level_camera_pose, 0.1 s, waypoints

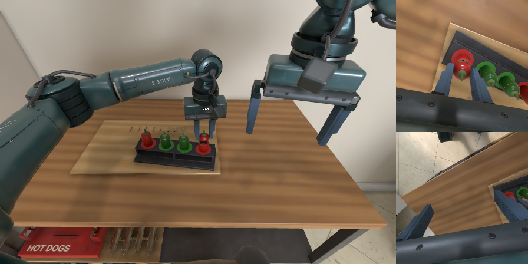R 154 205 244, 0 100 0, -97 0 25, 110. L 19 361 414, 0 100 -1, -99 0 -11, 30. Base. Camera 478, 0 65 76, 100 0 0
R539551311500600500403500525110 L505590354500600499401500489030 B500500500

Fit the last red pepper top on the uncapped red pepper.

R538551311 L504594354500600499401499489029 B500499500
